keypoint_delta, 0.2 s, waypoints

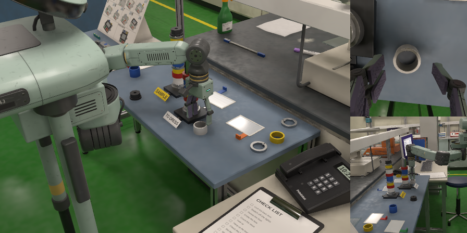R 45 776 1221, 1 100 0, 66 0 -76, 72. Base. Camera 843, -3 53 84, 100 6 0

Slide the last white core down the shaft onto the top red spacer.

R499535501501500502500501501 B500500500
